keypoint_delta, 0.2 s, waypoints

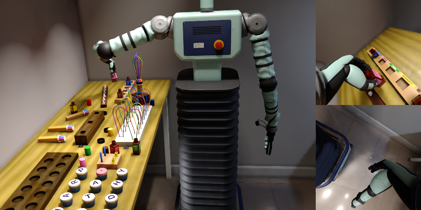R 569 1033 1765, -34 70 -63, 36 72 60, 81, tips 13 -10 103, 18 89 104, 3 90 105. L -318 619 2105, 14 98 -14, -14 -12 -98, 24, tips 13 -19 105, 18 -56 105, 3 -57 105. Base. Camera 1588, -2 37 93, 100 6 0

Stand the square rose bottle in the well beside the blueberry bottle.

R500500500500500499500500500i500500500m500500500 L529514543507500512503497483t502483496i499511497m500506498 B500500500
